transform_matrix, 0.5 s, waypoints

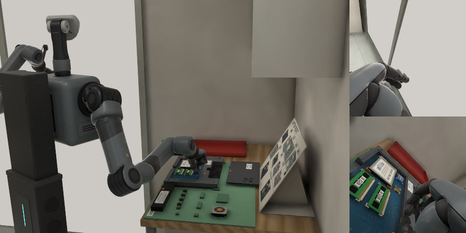R 493 -313 49, 27 -7 -96, 91 33 24, 6, tips 17 30 108, 25 59 109, 6 45 64, -14 43 57. L 310 477 411, 75 -20 -63, 12 -90 43, 96, tips 17 13 122, 29 -106 123, 6 -107 125, -18 -107 121. Base. Camera -747 -1243 666, 74 63 -23, 65 -76 -3
right matrix: -0.305 0.913 0.272 0.493 0.940 0.334 -0.065 -0.313 -0.150 0.236 -0.960 0.049; gripper: 0.006; thumb: 0.017 0.030 0.108; index: 0.025 0.059 0.109; middle: 0.006 0.045 0.064; ring: -0.014 0.043 0.057
left matrix: 0.647 0.121 0.753 0.310 0.397 -0.897 -0.197 0.477 0.651 0.426 -0.628 0.411; gripper: 0.096; thumb: 0.017 0.013 0.122; index: 0.029 -0.106 0.123; middle: 0.006 -0.107 0.125; ring: -0.018 -0.107 0.121
base: 0.000 0.000 0.000

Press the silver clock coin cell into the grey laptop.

right matrix: -0.324 0.946 0.009 0.573 0.946 0.324 -0.005 -0.259 -0.008 0.007 -1.000 0.042; gripper: 0.000; thumb: 0.018 0.035 0.106; index: 0.025 0.055 0.107; ring: -0.013 0.043 0.057
left matrix: 0.647 0.121 0.753 0.310 0.397 -0.897 -0.197 0.477 0.651 0.426 -0.628 0.412
